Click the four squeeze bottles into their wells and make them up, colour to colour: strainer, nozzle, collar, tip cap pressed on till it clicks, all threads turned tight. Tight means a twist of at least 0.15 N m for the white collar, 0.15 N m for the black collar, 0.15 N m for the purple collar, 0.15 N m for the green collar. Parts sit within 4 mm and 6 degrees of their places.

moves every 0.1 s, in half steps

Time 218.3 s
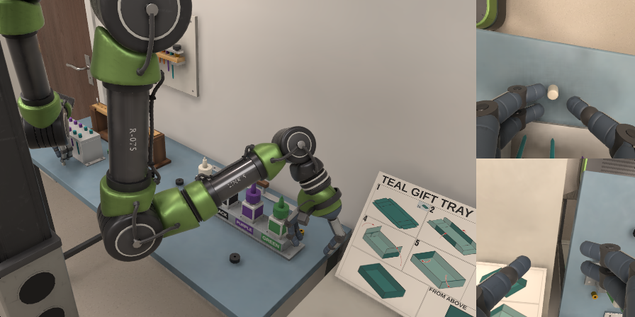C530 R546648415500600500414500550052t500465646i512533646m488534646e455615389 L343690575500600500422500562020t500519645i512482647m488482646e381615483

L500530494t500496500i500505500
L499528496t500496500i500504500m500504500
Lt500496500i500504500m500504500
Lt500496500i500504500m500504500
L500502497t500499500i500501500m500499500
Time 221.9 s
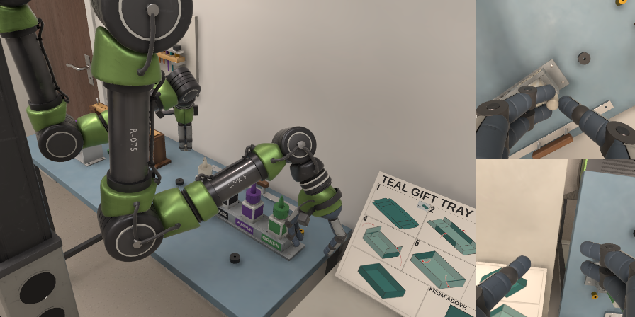C530 R546648415500600500414500550052t500465646i512533646m488534646e455615389 L464650529500600500486500599004t500511645i512491646m488490646e395616473

L593492463499510499500
L563508473499508499500
L531512486
L513508493
hold
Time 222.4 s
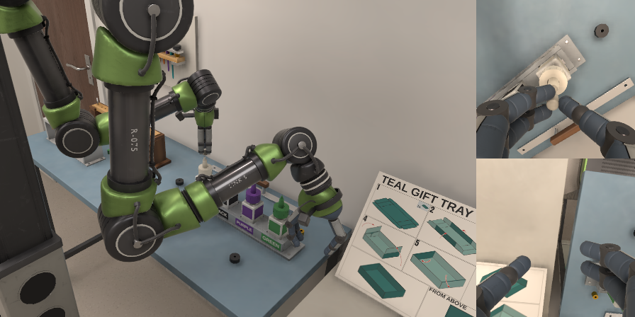C530 R546649415500600500414500550052t500465646i512533646m488534646e455615389 L480650523500600500492500600004t500511645i512491646m488490646e403614476

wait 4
L497500500
hold
hold
L494504500501500501500
L494508500503500506500
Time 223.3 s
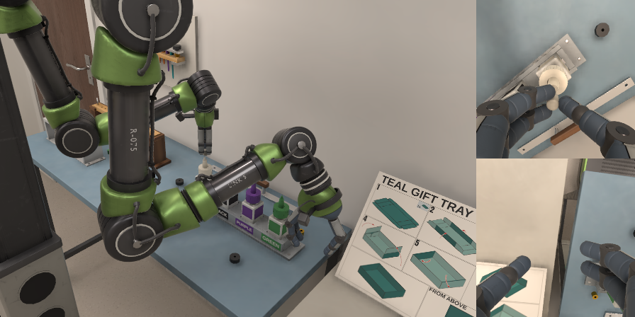C530 R546648415500600500414500550052t500465646i512533646m488534646e455615389 L480650523500600500493500600004t500511645i512491646m488490646e403614476

L493514499
L496520499
L496520499
L497520500
hold
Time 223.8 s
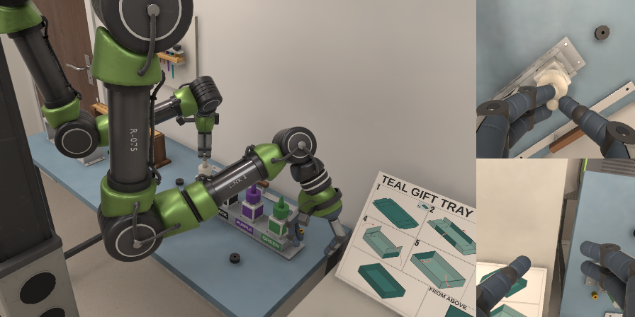C530 R546648415500600500414500550052t500465646i512533646m488534646e455615389 L480654523497600501493499600004t500511645i512491646m488490646e403615475

hold
hold
hold
L499502499m500501500
Lt500501500i500501500m500500501
Lt500502500i500498500m500498500
